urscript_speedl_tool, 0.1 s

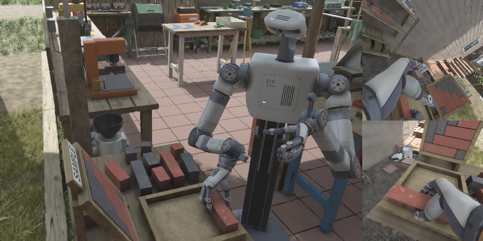R 167 808 907, 18 87 -45, -92 -1 -38, 56, tips 15 10 125, 21 81 126, 4 81 126, -12 81 122, -28 82 109. L 316 509 880, -98 16 -14, -15 -3 99, 96, tips 15 12 123, 21 -106 124, 4 -106 125, -13 -107 122, -28 -104 102. Base. Camera 887, 2 45 89, 100 -4 0

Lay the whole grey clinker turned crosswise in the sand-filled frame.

speedl(in_tool([0.005, 0.000, -0.006, 0.00, 0.00, 0.00]), a=5) # right
rq_move(107) # right
set_thumb([0.000, 0.000, 0.000]) # right
set_index([0.000, 0.000, 0.000]) # right
set_middle([0.000, 0.000, 0.000]) # right
set_ring([0.000, 0.000, 0.000]) # right
set_little([0.000, 0.009, 0.000]) # right
speedl(in_tool([0.000, 0.000, 0.000, 0.00, 0.00, 0.00]), a=5) # left
rq_move(0) # left
set_thumb([0.000, 0.000, 0.000]) # left
set_index([0.000, 0.000, 0.000]) # left
set_middle([0.000, 0.000, 0.000]) # left
set_ring([0.000, 0.000, 0.000]) # left
set_little([0.000, 0.000, 0.000]) # left
set_base([0.000, 0.000, 0.00])
